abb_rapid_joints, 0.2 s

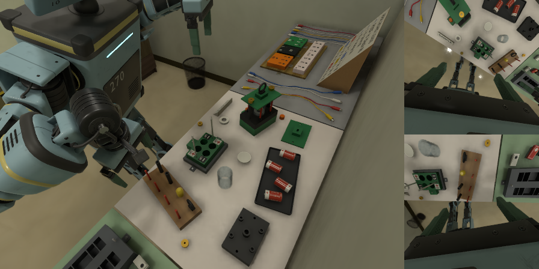R joints 85 79 -49 127 105 -103 59, 334 -352 284, -5 14 -99, -17 -98 -12, 110. L joints 125 7 -69 80 104 -115 80, 433 -3 448, 0 0 -100, 0 -100 0, 110. Torso joints 472. Base. Camera 629 -587 731, -25 61 -75, 96 28 -10
T_ROB_R: MoveAbsJ [84.5,79.3,-48.8,126.8,105.5,-103.4,58.7], vmax, fine, tool0;
T_ROB_R: g_MoveTo 110.0;
T_ROB_L: MoveAbsJ [124.8,6.5,-68.6,80.0,104.0,-115.1,79.9], vmax, fine, tool0;
T_ROB_L: g_MoveTo 110.0;
Set_torso [471.6];
Set_base [0.0,0.0,0.0];

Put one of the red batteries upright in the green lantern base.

T_ROB_R: MoveAbsJ [89.9,74.9,-55.1,128.5,103.0,-104.0,60.2], vmax, fine, tool0;
T_ROB_L: MoveAbsJ [124.5,6.6,-68.8,80.0,103.9,-115.0,79.8], vmax, fine, tool0;
Set_torso [472.5];
